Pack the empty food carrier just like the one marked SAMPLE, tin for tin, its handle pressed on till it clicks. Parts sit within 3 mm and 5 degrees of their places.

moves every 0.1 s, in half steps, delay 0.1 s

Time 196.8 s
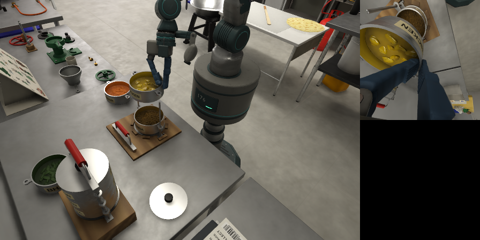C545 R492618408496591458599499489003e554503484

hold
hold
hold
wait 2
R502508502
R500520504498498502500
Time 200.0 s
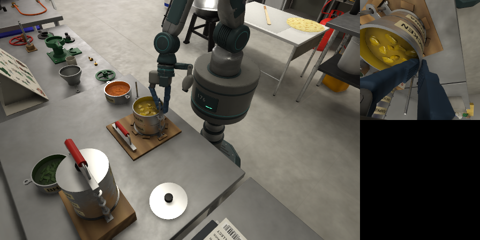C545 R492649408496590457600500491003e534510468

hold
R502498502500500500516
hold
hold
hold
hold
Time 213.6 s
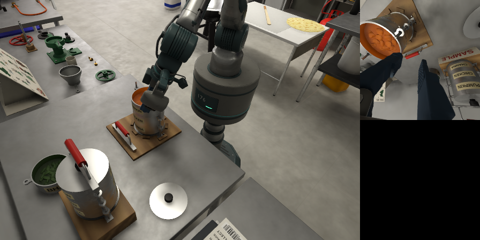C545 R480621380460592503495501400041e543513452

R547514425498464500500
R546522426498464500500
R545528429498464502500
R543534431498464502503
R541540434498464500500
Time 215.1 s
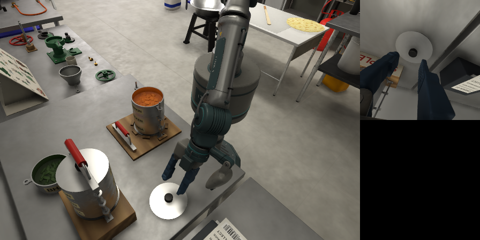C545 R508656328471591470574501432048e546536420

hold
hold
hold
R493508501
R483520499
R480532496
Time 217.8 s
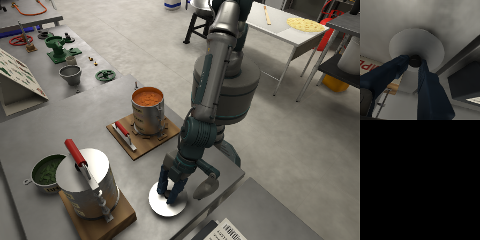C545 R501663326471591469574500432026e541542416

R464424570500518500500
R456428578500518500500
R456430579501518499500
R456430581501520498500
R457428581500520500500
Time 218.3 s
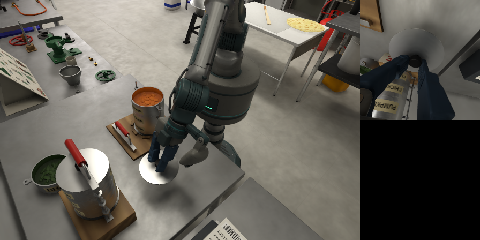C545 R491643343468591473564499423026e540527431

R457428580500520500500
R456430581503520500500
R457430582503520499500
R458432582502520501500
R463436587500520500500
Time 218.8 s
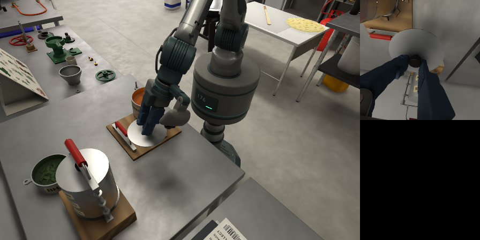C545 R480625364464591479549499413026e541515449

R468442594500520500500
R479452603503520499500
R490464608503522499500
R502480610500520500500
R511496607500518500500
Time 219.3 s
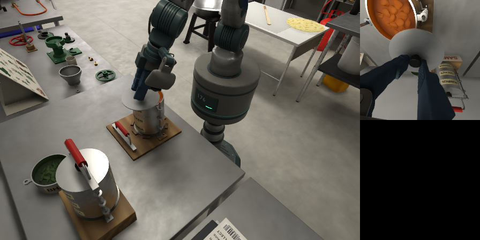C545 R473612389462591486532498405026e546507467

R513520587502516501500
R509540560502512500500
R504546528
R502538511
R502520502
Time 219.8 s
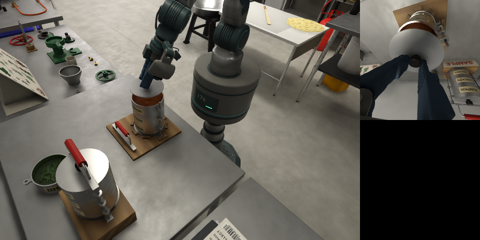C545 R475618408460591490521498402026e550505475

hold
R504496503
hold
R502498502
hold
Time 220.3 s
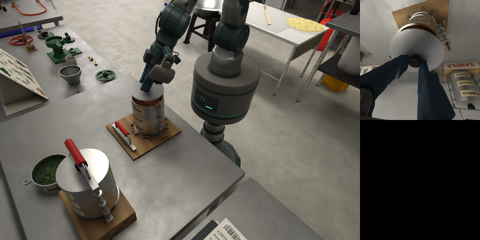C545 R475621408460591490521498402026e549505474

hold
hold
R501508504498500500500
R501520504
R501524504496500501500
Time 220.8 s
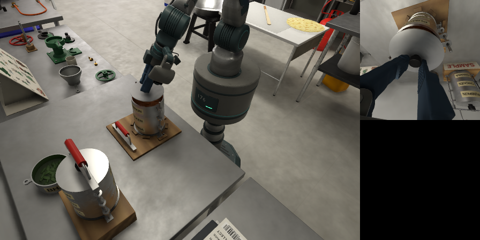C545 R475623409460591489521498402026e549505473

R502520502
R502514502
R502510502
R502508502
R502506502
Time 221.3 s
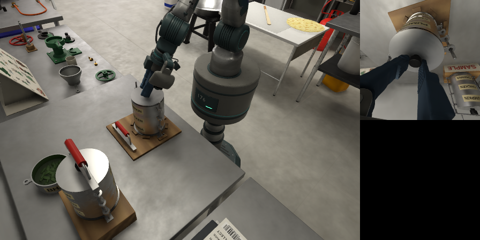C545 R474628409460591488521496402026e547506471

R502502500
hold
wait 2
R502500502500498500518
hold
hold
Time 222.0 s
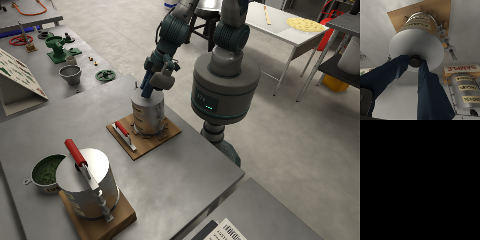C545 R475629409460591488522496402026e546506471

hold
hold
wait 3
R503482496
R503464495
R501442496500502500500
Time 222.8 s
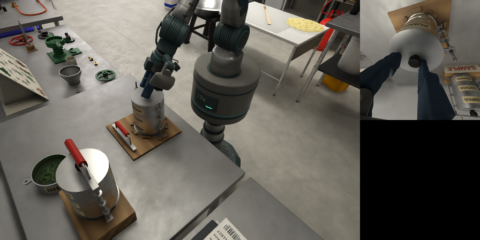C545 R475628409460591488522496402044e547506471

R495430495500504498495
R473440480502520492500
R448464464503536484500
R430486448503546480500
R427498444501552480500
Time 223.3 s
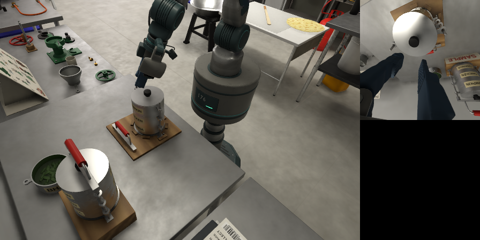C545 R469614404464593494508496400039e546507470

R435506450499552480500
R442516455497552480500
R455532465494552481500
R468552473492552482500
R485572485490552483500
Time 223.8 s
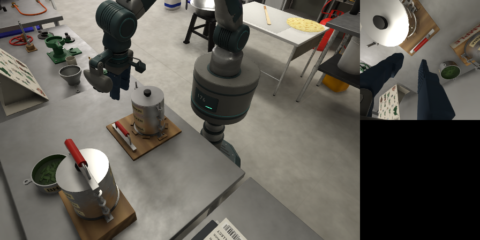C545 R452618391484598506460499408039e525520451

R497586495488550484500
R503588500489540488500
R504580502492530491500
R503562500496516496500
R501542501497506500500
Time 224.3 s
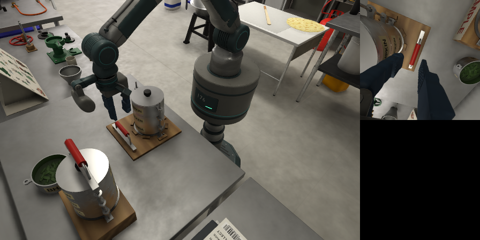C545 R450640388500600501427501432039e513531445

R503518500497502500500
hold
R502498501
hold
R503500503
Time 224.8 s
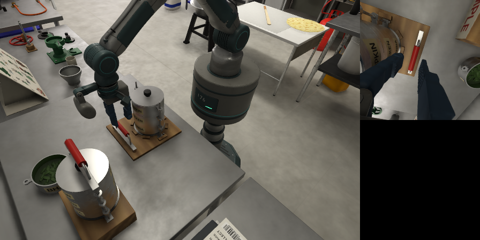C545 R450646388500600500424500434039e511533444

R502510504
R501522508
R499534510
R501538508
R503538505
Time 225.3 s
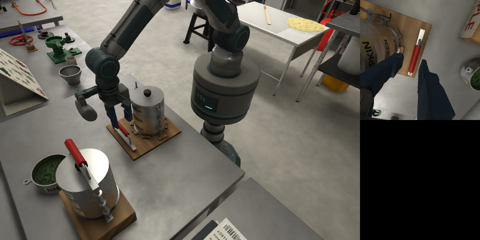C545 R450650389500600500425500434039e510534443

R505534504
R506528505
R508520507
R506508505
R503500503500502500500
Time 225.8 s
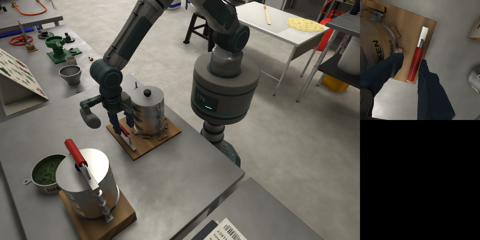C545 R451659391500600500425500434039e508537442

hold
R502498501500500500461
hold
hold
hold
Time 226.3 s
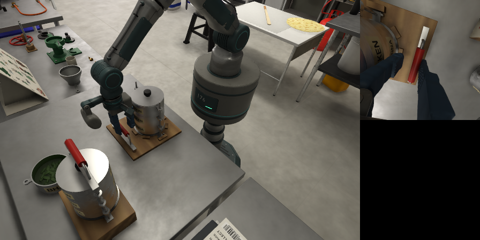C545 R451660391500600500424500435038e507537442

hold
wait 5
R503496500
hold
hold
hold
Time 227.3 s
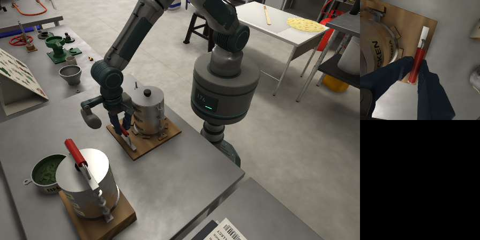C545 R451660391500600500424500435016e508537442

R503480500
R504460501
R505432504
R508414506
R511400509
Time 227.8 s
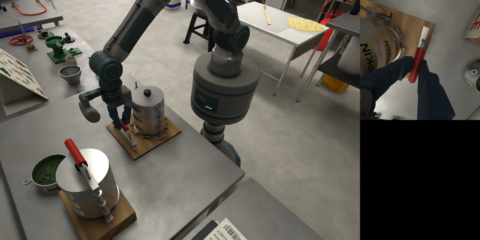C545 R451650391500600500424500435016e510534444

R515394513
R517390514500500500500
R520390517
R526392519500500500500
R533398526
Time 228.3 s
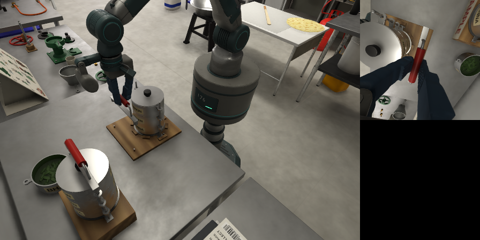C545 R456622395500600499424499435016e520522453

R546412539
R559430551500500500500
R568460558
R568488558
R550512543
